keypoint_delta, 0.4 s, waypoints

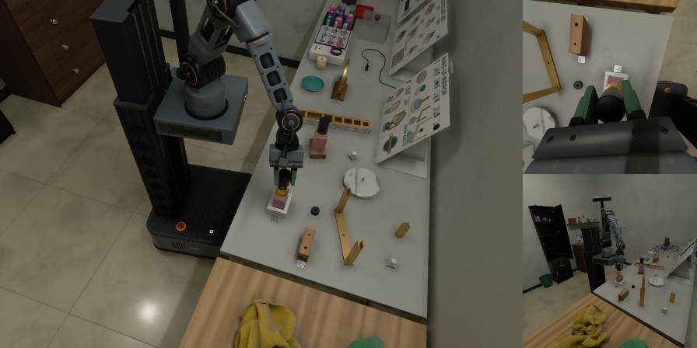R 112 829 611, 1 88 -47, -100 1 -1, 37. Base. Camera 1777, 4 80 60, 100 -5 0

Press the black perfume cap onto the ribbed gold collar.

R500524499464501499536500500 B500500500
